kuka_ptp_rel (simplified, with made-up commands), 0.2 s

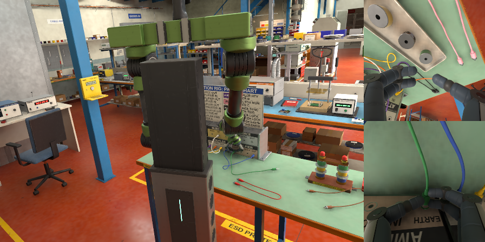R joints -19 19 57 -37 -84 -52, 582 -120 28, 25 6 -97, 13 99 9, 4, tips 0 -8 126, 12 14 130, -12 12 131. L joints -12 -6 102 -42 -107 -55, 438 242 112, 26 12 -96, -42 91 0, 27, tips 0 22 129, 12 -21 131, -12 -22 131. Torso joints 816. Base. Camera -1005 -352 838, 88 33 -33, 32 -94 -9

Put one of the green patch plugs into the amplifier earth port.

R: PTP_REL {A1 -0.72, A2 -1.47, A3 2.13, A4 0.13, A5 -0.92, A6 0.19}
R: GRIP(0.1)
L: PTP_REL {A1 0.01, A2 -0.10, A3 0.13, A4 0.00, A5 0.01, A6 -0.01}
L: GRIP(26.8)
